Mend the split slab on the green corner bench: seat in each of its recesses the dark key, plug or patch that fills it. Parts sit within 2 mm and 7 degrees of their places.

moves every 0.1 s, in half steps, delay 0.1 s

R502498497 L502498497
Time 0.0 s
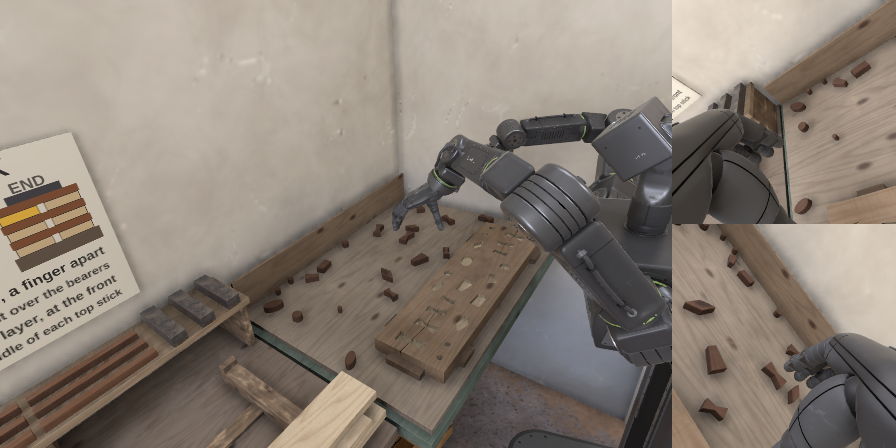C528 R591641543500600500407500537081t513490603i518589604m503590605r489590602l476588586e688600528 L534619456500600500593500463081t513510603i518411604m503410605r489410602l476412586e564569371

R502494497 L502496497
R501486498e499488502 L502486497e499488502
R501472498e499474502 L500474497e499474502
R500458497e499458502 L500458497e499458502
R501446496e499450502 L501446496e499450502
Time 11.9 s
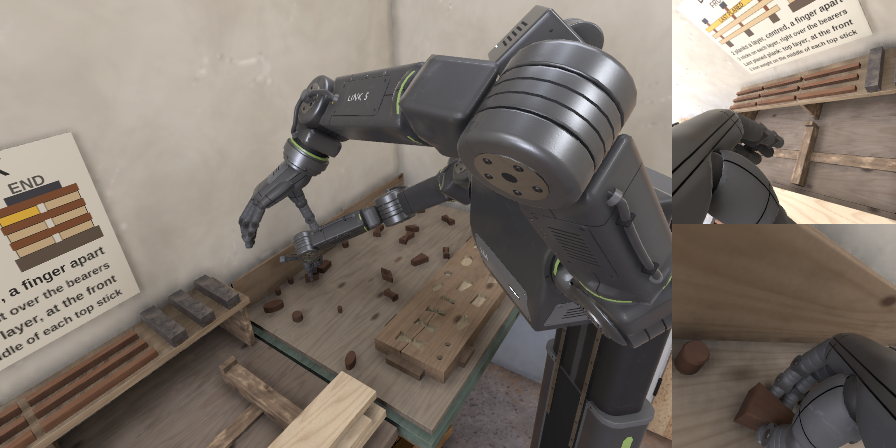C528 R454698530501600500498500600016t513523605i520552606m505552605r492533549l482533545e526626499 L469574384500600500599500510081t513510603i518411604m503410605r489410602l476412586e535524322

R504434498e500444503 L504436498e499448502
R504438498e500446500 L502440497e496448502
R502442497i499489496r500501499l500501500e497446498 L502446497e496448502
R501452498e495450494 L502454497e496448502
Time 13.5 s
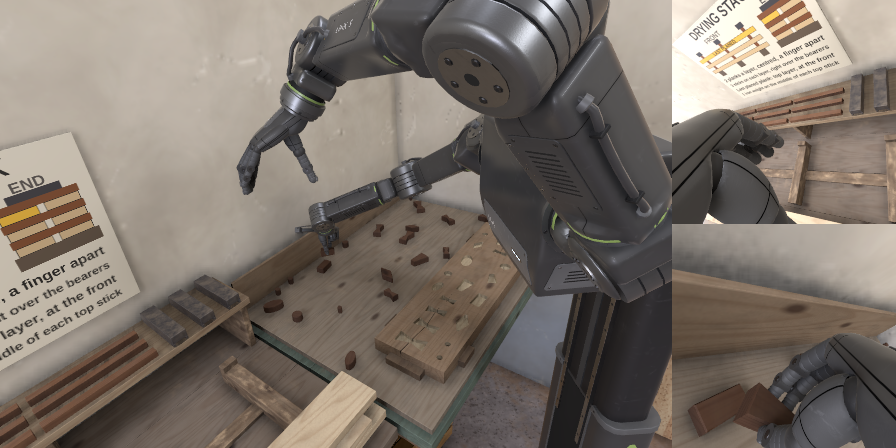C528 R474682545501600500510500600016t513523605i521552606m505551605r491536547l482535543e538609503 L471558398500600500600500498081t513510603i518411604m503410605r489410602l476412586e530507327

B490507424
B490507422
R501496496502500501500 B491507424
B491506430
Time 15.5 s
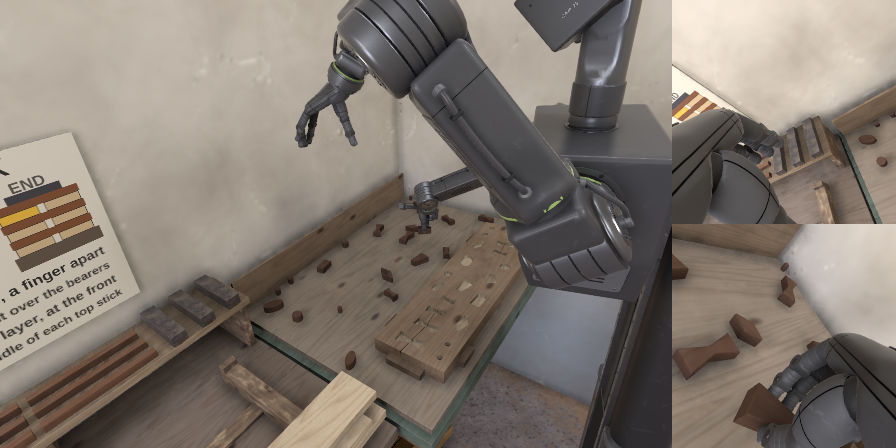C528 R557682563500600502527498596016t513523605i521552606m505551605r491536547l482535543e614606512 L489557440500600500591500458081t513510603i518411604m503410605r489410602l476412586e514508353

R545502424502452501500
R546502422500452500500
R546502422500452500500
R546502422499452502500
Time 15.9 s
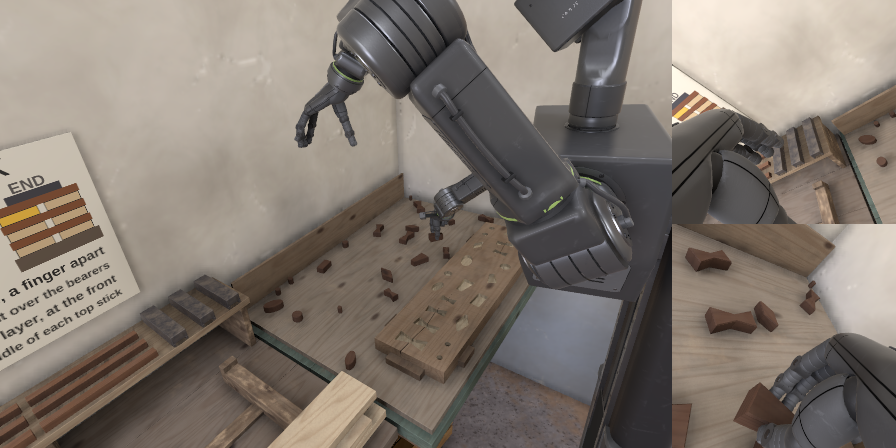C528 R564683551499600503499497600016t513523605i519552606m505551605r491536547l481535542e627597513 L488558440500600500591500458081t513510603i518411604m503410605r489410602l476412586e513508353

R546502422499452502500
R547502423499452502500
R546502425499452502500
R546504425499452502500
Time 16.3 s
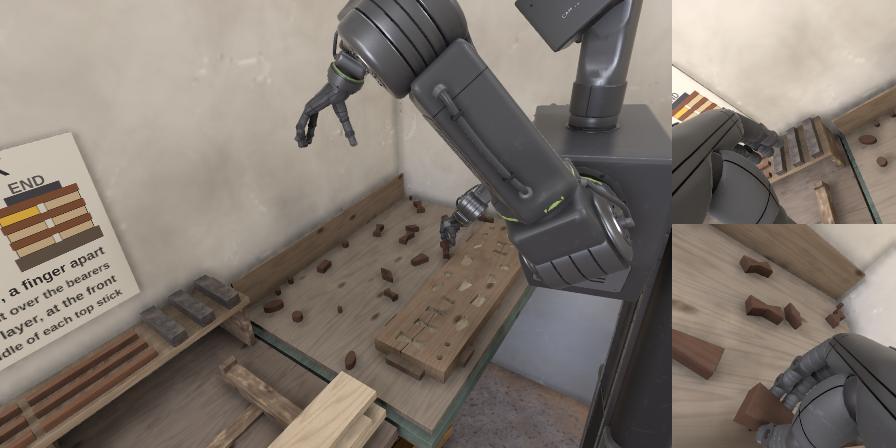C528 R572684536497600503468496595016t513523605i519552606m505551605r491536547l481535542e633587514 L488557440500600500591500458081t513510603i518411604m503410605r489410602l476412586e513508353

R546502425500452503500
R546502425500452503500
R545502427500452503500
R545502427499454502500
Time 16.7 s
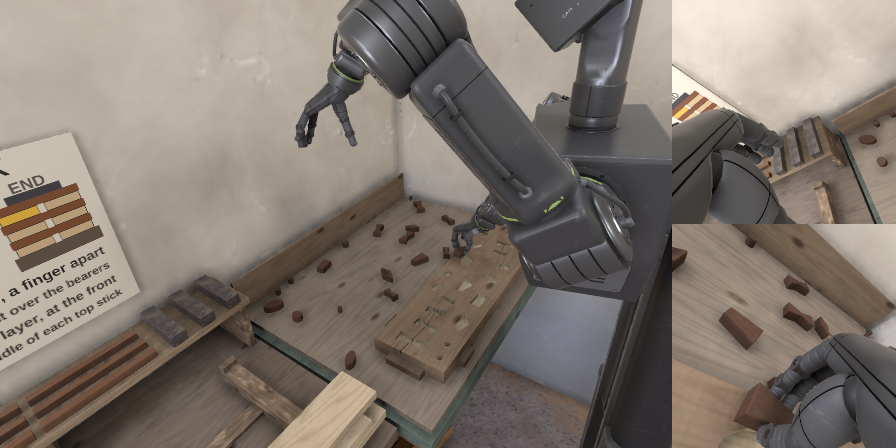C528 R580684524495600503443495582016t513523605i519552606m505551605r491536547l481535542e635580515 L488558440500600500591500458081t513510603i518411604m503410605r489410602l476412586e513508353

R545504427499454502500
R545504427499454502500
R543502425499452502500
R545502427500452503500
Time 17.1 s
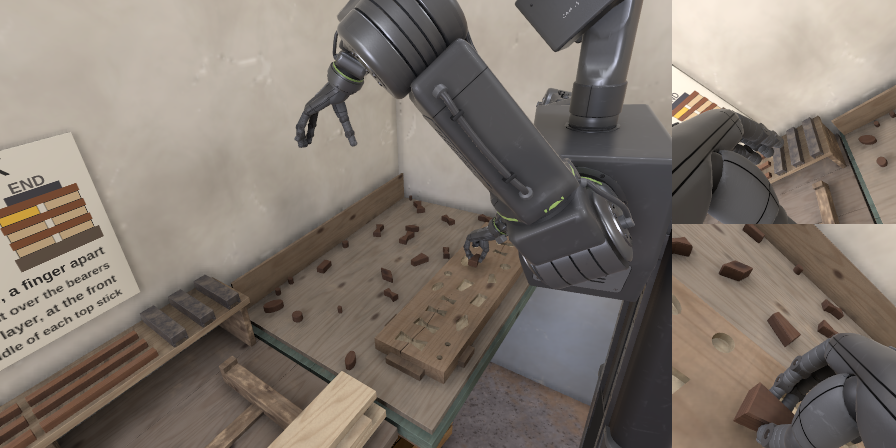C528 R586685513494600501425495566016t513523605i519552606m505551605r491536547l481535542e636576515 L488558440500600500591500458081t513510603i518411604m503410605r489410602l476412586e513508353

R543502430500454503500
R536502440499462502500
R528500451499470502500
R518500468500482500500
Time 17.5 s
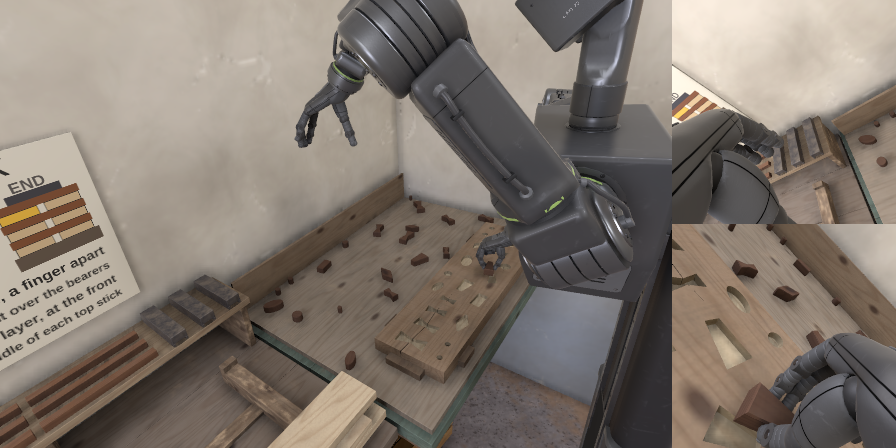C528 R594685501493600499409494542016t513523605i519552606m505551605r491536547l481535542e637575515 L488557440500600500591500458081t513510603i518411604m503410605r489410602l476412586e513508354

hold
hold
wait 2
Rt502516496m500496499
hold
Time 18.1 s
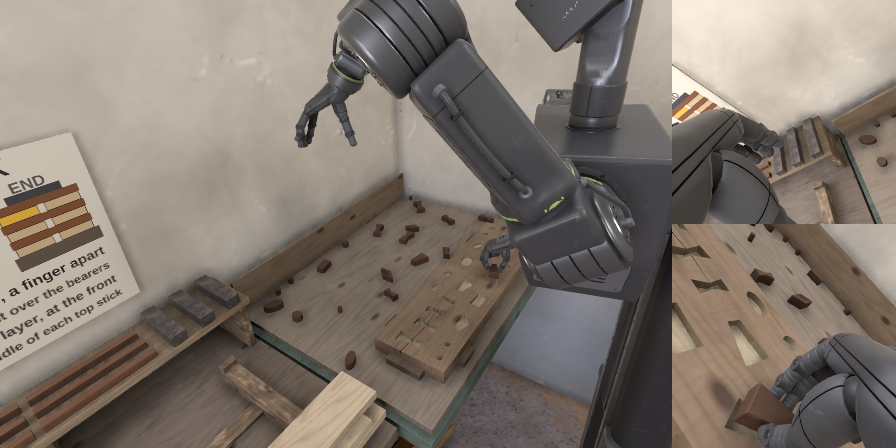C528 R595686498493600499407494537016t513523605i519552606m505551605r491536547l481535542e637575515 L488558440500600500591500458081t513510603i518411604m503410605r489410602l476412586e513508354

R500500500
hold
hold
hold
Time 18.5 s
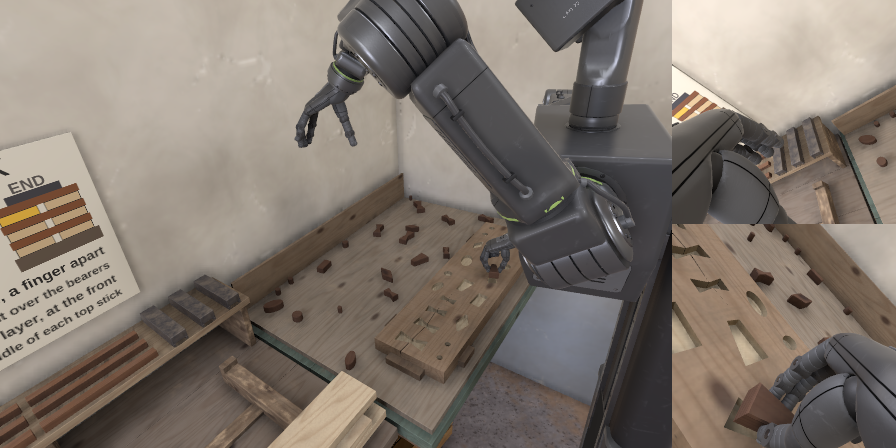C528 R595686498493600499407494537016t512523605i519552606m505552605r491536547l481535542e637575515 L488557440500600500591500458081t513510603i518411604m503410605r489410602l476412586e513508354

R499510494500498493500
R497518493502498487500
R496522495502498487500
R497516498
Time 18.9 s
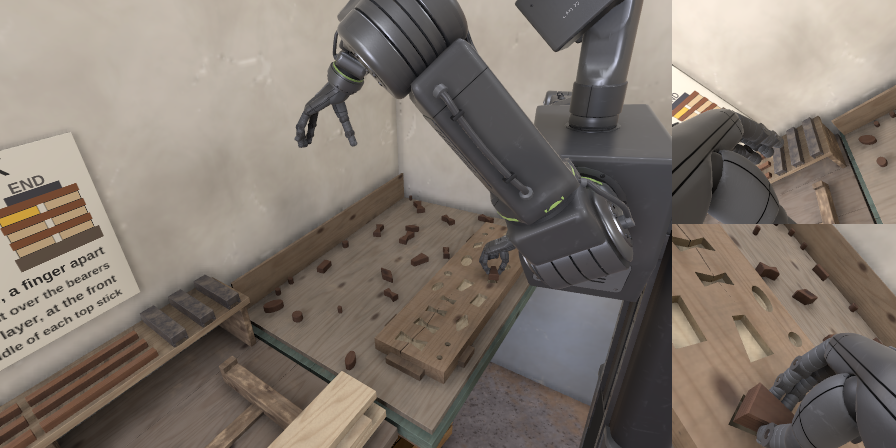C528 R595688498497600499407498536016t512523605i519552606m505552605r491536547l481535542e637577514 L488557440500600500591500458081t513510603i518411604m503410605r489410602l476412586e513508354

R498514499
R501512498
R501508498
hold
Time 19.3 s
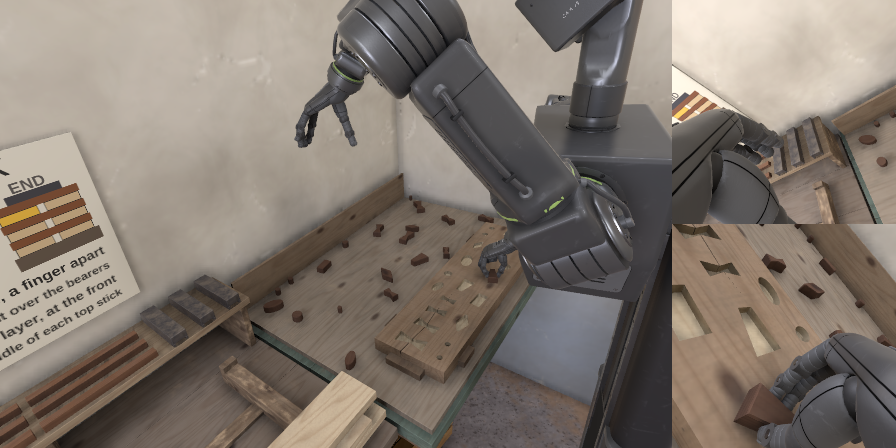C528 R595690498499600500407499536016t512523605i519552606m505552605r491536547l481535542e638579514 L488557440500600500591500458081t513510603i518411604m503410605r489410602l476412586e513508354

hold
R501500496t502512497i499491497m500497499
R501498496t501504499i500497499m500499499
Rt500499500i500501500m500501500
R502496497t500499500i500501500m500501500
R502492497t500498500i500502500m500502500
R502484497t500498500i500502500m500503500
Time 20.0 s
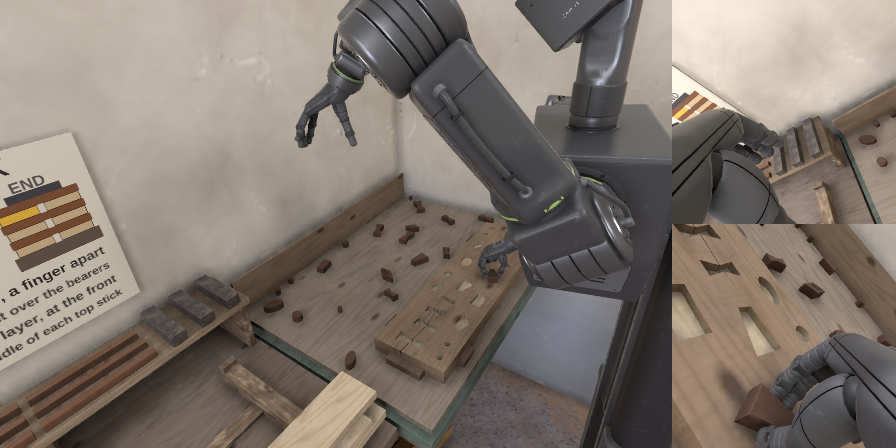C528 R595690498499600500407499536019t512521605i520554606m505553605r491536547l481535542e638579514 L488558440500600500591500458081t513510603i518411604m503410605r489410602l476412586e513508354

R500474497t501495500i499507500m500507500r500499501l500500501
R494466501t501491500i500511500m500511500r500499504l500499503
R470474511503500507500t501487500i500515500m500515500r500499503l501498505
R450486518506500512500t500491500r500499506l501499503
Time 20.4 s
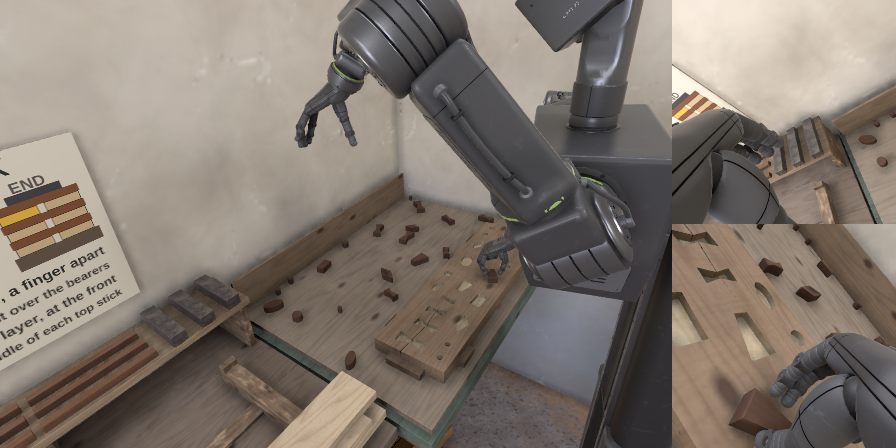C528 R595688498499600500407500536027t512518605i519558606m505558606r491535548l481535543e637576515 L488557440500600500591500458081t513510603i518411604m503410605r489410602l476412586e513508353

R454496516506500512500i500506499
R473498510r500499504l500500501
Rr500500502
Rl500500501
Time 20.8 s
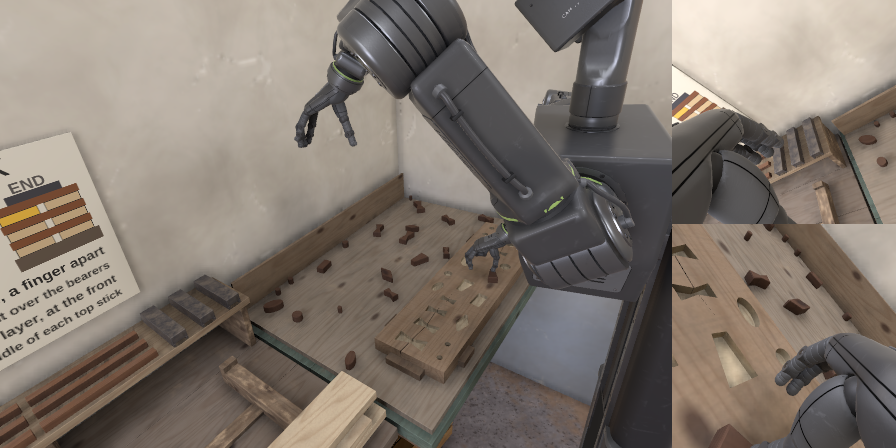C528 R588685501494600502407494536050t512508605i519570606m505571606r491534554l482533547e637577515 L488558440500600500591500458081t513510603i518411604m503410605r489410602l476412586e513508354

Rl500500501
Rl501500501
R501502496l501500501
R499506494l501500501
R498512496499500502500l500500502
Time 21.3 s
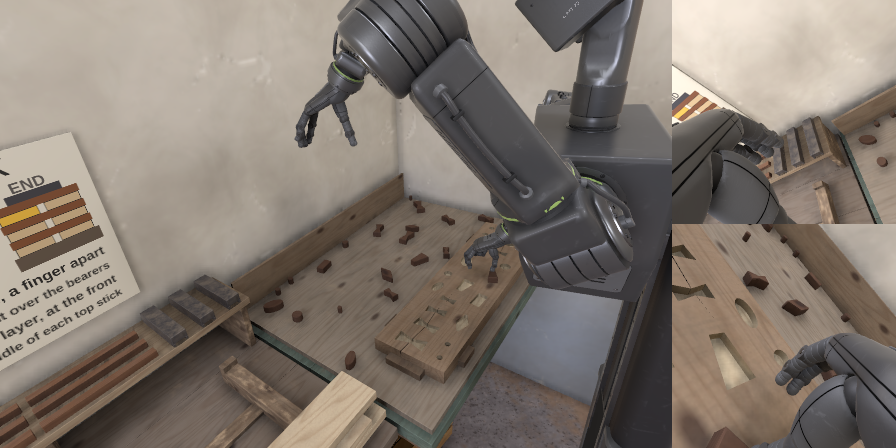C528 R587685501494600503407493536050t512508605i519571605m505571605r491534555l482533548e637577515 L488557440500600500591500458081t513510603i518411604m503410605r489410602l476412586e513508354

R500520497
R501526498
R503532500
R503530500t501501500
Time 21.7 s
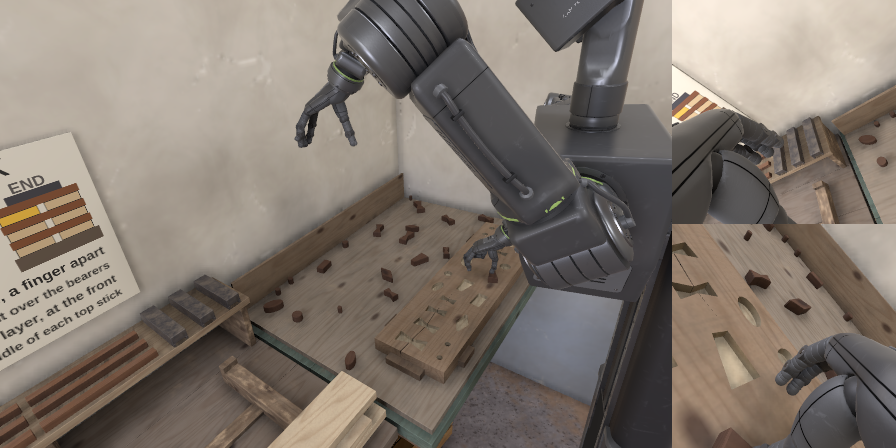C528 R587687501493600502407493536051t512507605i519571605m505571605r491534555l482533550e637579514 L488557440500600500591500458081t513510603i518411604m503410605r489410602l476412586e513508354

R502524501t501501500
hold
hold
R502518501502500504500
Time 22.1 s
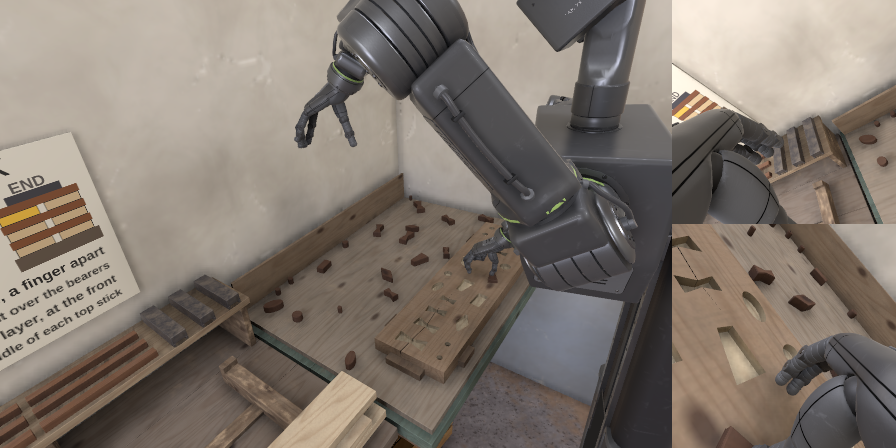C528 R587689501495600501407495536050t512508604i519571605m505571605r491534555l482533550e638580514 L488558439500600500591500458081t513510603i518411604m503410605r489410602l476412586e513508354

hold
Rt501501501
R498514499t500504501i500497500m500497500
R483498496t500506501i500495500m500495500
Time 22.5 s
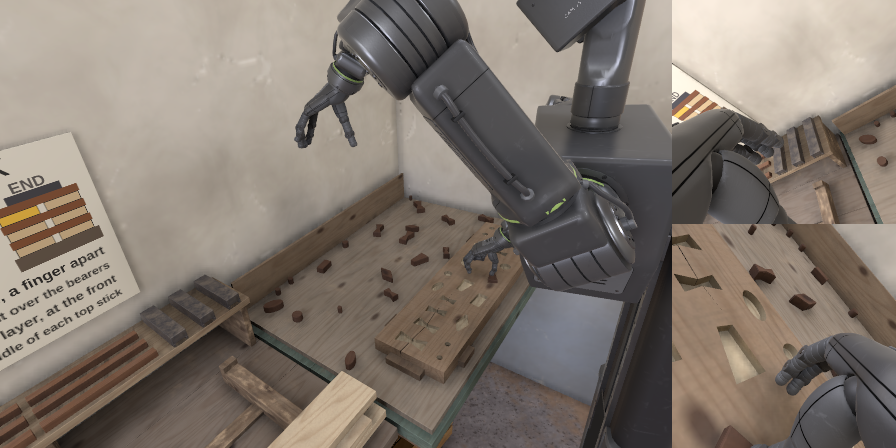C528 R587689501495600501407495535050t513508604i519571605m505571605r491534555l482533550e637580514 L488558439500600500591500458081t513510603i518411604m503410605r489410602l476412586e513508354

R460480494504504505500
R422474489504508505500t501506500i500495500m500495500
R394474480502510504500t500504500m500496500
R375482475500510503500t500501500i500499500m500498500
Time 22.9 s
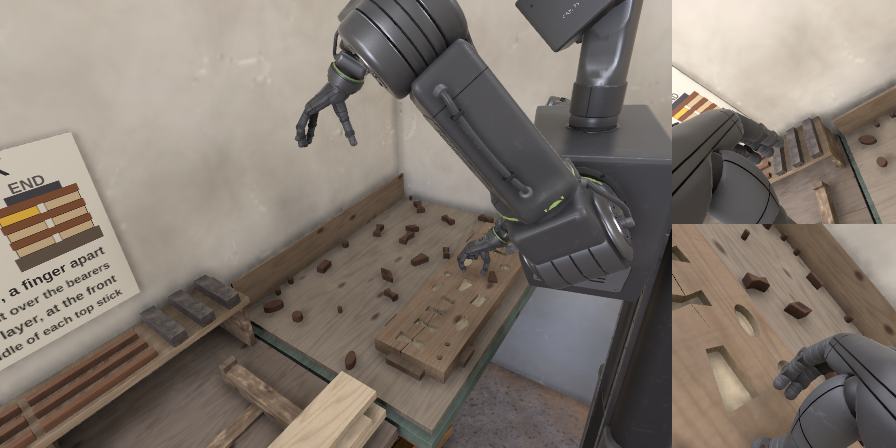C528 R579687501494600502408494538039t512513605i519565605m505565606r491534555l482533550e637581514 L488558441500600500591500458081t513510603i518411604m503410605r489410602l476412586e513508354

R369488473499512502500t500506499i500497500m500497499r500500499l501500499e474578489
R367492476500512500500t500501500i501500500m500499500r500500501l501500500
R366496478500512500500t501506499i500497500m500496499r500500499l500500499
R367498476500510500500t500499500i501500500m500501500r500500501l500500501
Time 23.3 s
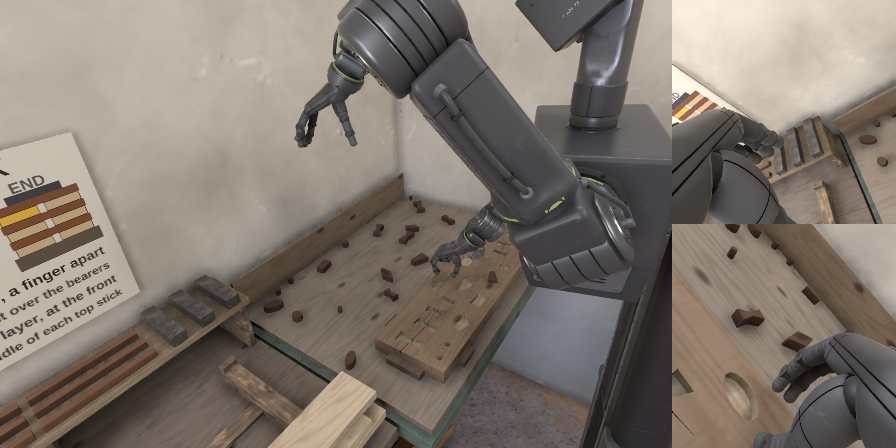C528 R557685497494600503411493545034t512516604i520563605m505562605r491534555l482533550e634593512 L488557440500600500591500458081t513510603i518411604m503410605r489410602l476412586e513508353

R367498476500510500500m500501500
R369498477502512501500i500501500
R369496477502512501500
R370496476502512501500e398570467
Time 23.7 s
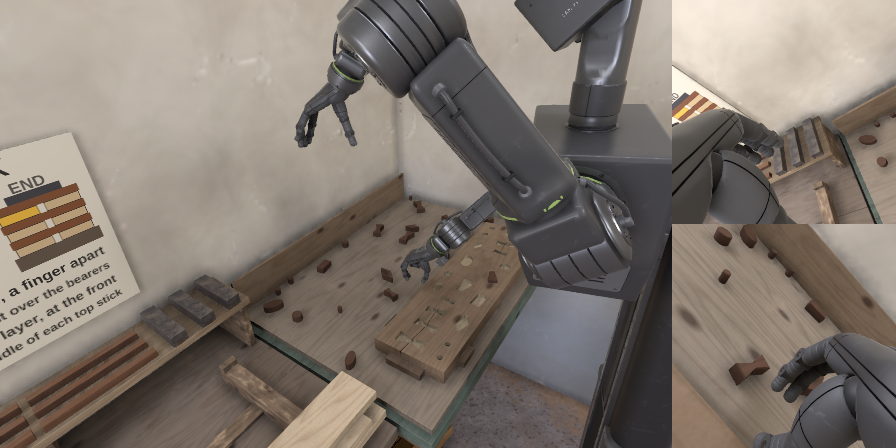C528 R534685494494600503414494550034t513516604i520563605m505563605r491534556l482533550e622609508 L488557440500600500591500458081t513510603i518411604m503410605r489410602l476412586e513507354

R367496476502512501500e391560464
R367498476502512501500
R369498477499512502500
R369502477499512502500
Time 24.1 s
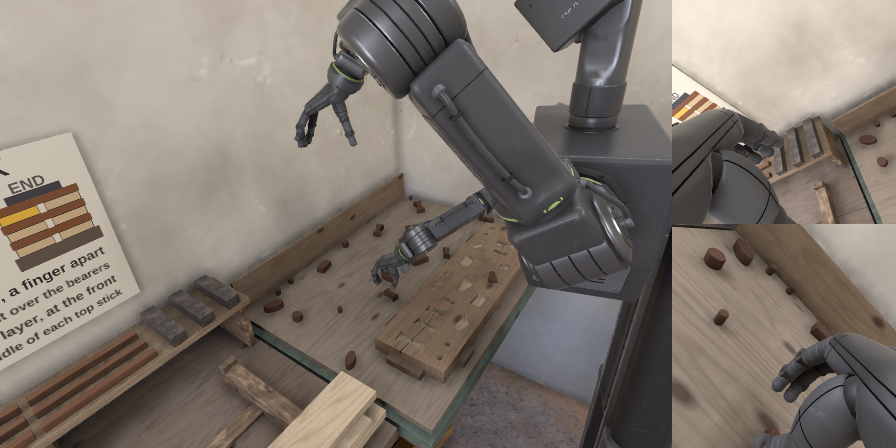C528 R511685490495600504418493556034t512516604i520563605m505563605r491534556l482533551e604620502 L488557440500600500591500458081t513510603i518411604m503410605r489410602l476412586e514508354

R370506479502512501500
R373516478502512501500
R382526480502512501500
R410538485
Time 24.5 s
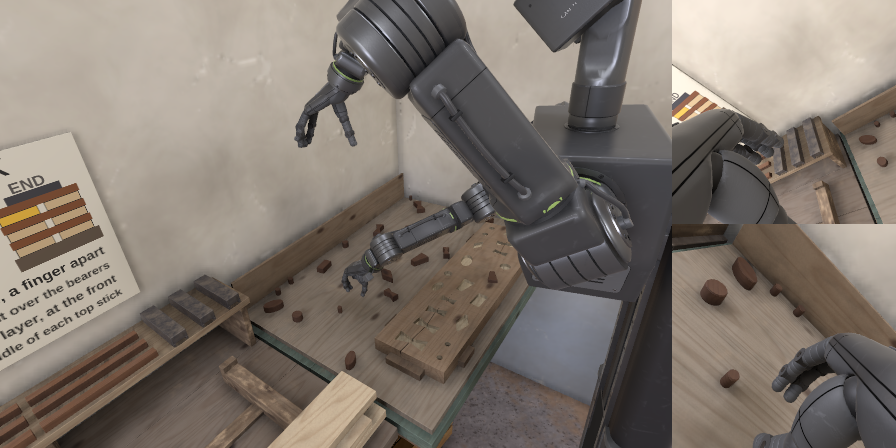C528 R489687487495600504422494562035t512516604i520563605m505563605r491534556l482533551e584626492 L488557440500600500591500458081t513510603i518411604m503410605r489410602l476412586e514507354

R441544490502506501500e428498446
R473534496
R491518499
hold
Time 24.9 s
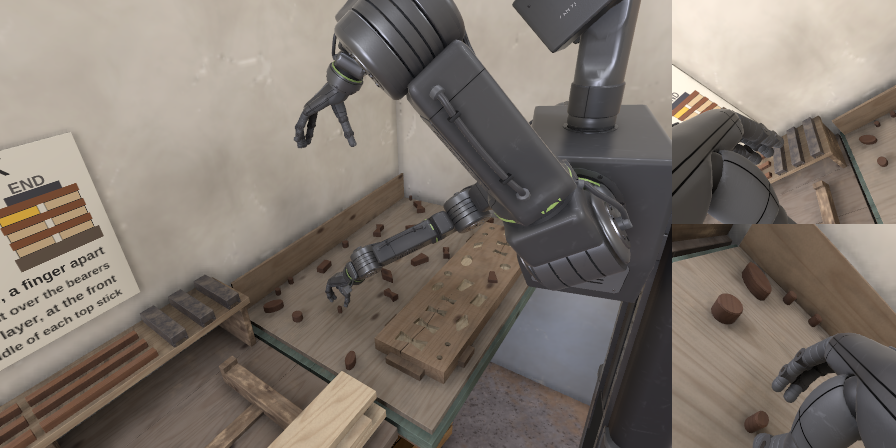C528 R478693485495600504424494564035t512516604i520563605m505563605r491534556l482533551e570626482 L488558440500600500591500458081t513510603i518411604m503410605r489410602l476412586e514507353

hold
hold
hold
R502518501t500505500i500495500m500495500
R503534502
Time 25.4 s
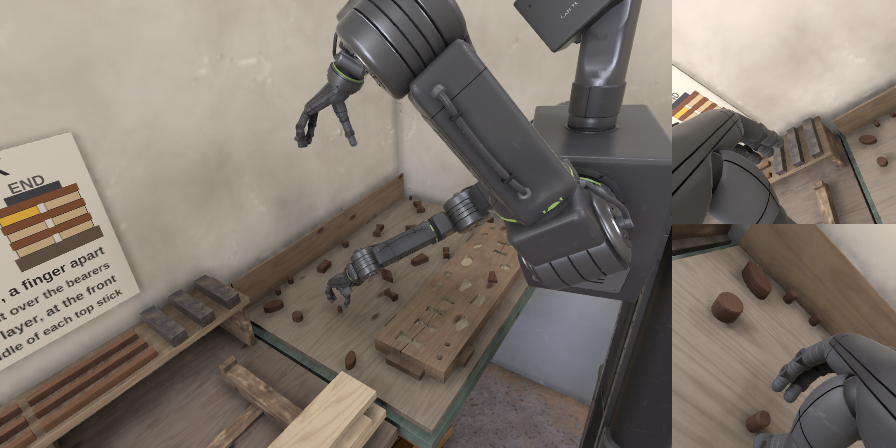C528 R478694485495600505424493564035t512516604i520563605m505563605r491534556l482533551e569626481 L488557440500600500591500458081t513510603i518411604m503410605r489410602l476412586e514507353

R503538502499502502500
R503526500t500503500i500499500m500499500r500500499l500500499
Rt501508499i500497499m500497499r500500498l500500498
Rt500499500i500499500m500499500r500500499l500500499
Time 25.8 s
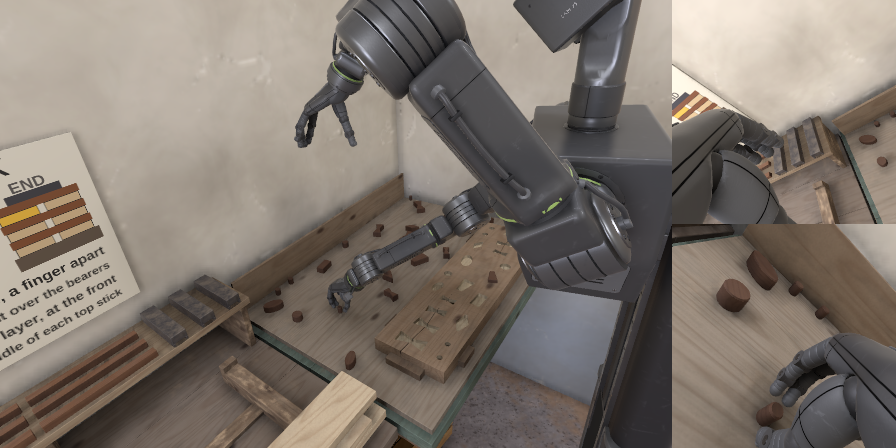C528 R478699486494600504424493565025t513520604i520558605m505558605r491534556l482533550e568627479 L488557440500600500591500458081t513510603i518411604m503410605r489410602l476412586e514507353

Rt500505499i500496499m500496499
Rt499497501i500501501m500501501r500500501l501500501
hold
Rt500497501
Rm500501500
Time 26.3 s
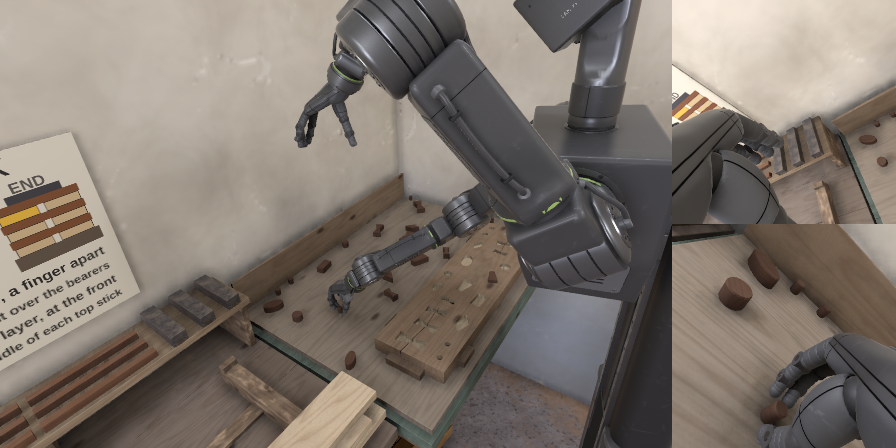C528 R478700486494600504424493565022t512522604i520557605m505557605r491534555l482533550e568627478 L488557440500600500591500458081t513510603i518411604m503410605r489410602l476412586e514507353

hold
R503498500
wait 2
R503498500t500507500i498497500m498497500
hold
Rt500507500i498497500m498497501
Rt501508500i499496500m499497501
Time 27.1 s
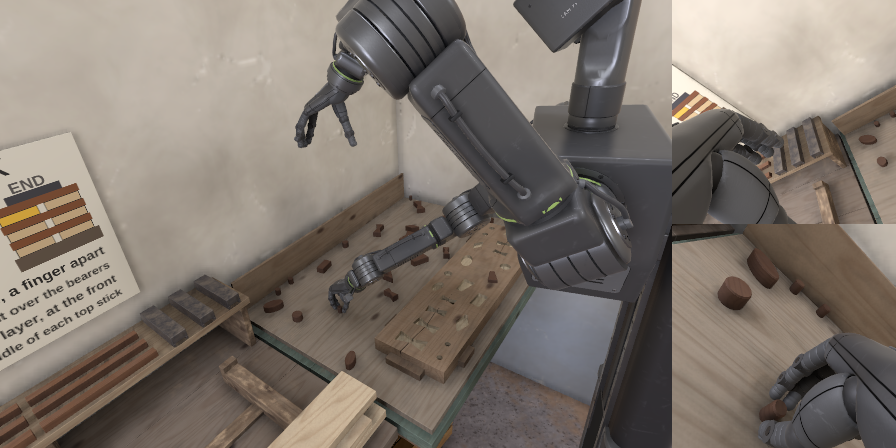C528 R479700486494600504424493565016t513527605i518555606m503555605r491534555l482533550e568627478 L488557440500600500591500458081t513510603i518411604m503410605r489410602l476412586e514507353

Rt501507499m500496500
Rm500495499
Rt501506498i500496499
Rt501509497i500494498m500496499
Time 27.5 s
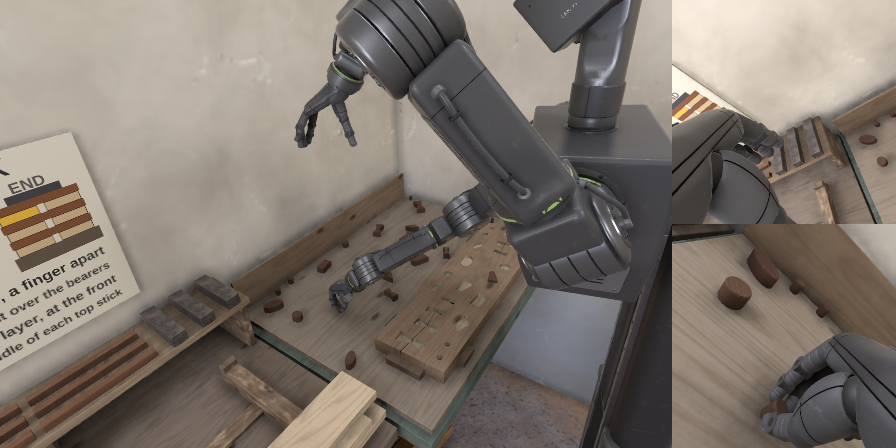C528 R479700486494600504424493565008t513532605i518554606m503552606r491534555l482533550e568627478 L488557440500600500591500458081t513510603i518411604m503410605r489410602l476412586e514507353

Rt500512496m501495499
Rt500513496
Rt500513496m501495499
Rt499513495m501493497
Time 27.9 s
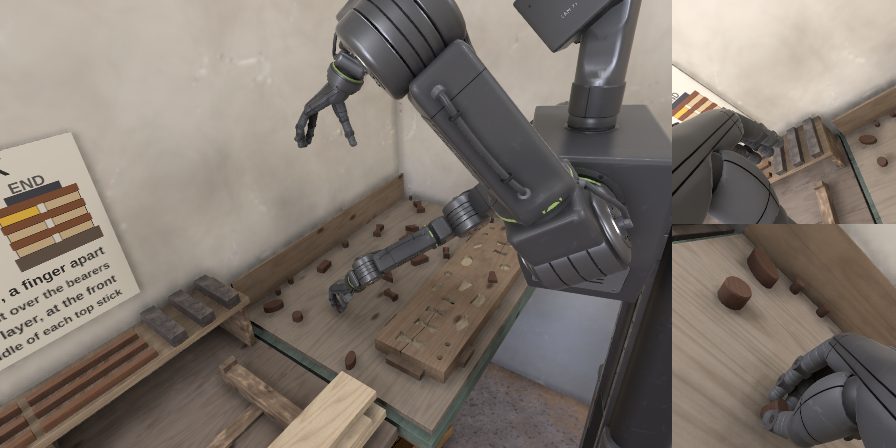C528 R479700486494600504424493565006t514534604i518553606m503551606r491534555l482533550e568627478 L488557440500600500591500458081t513510603i518411604m503410605r489410602l476412586e514507353

hold
hold
R507466493502496501500
R519436484502494501500
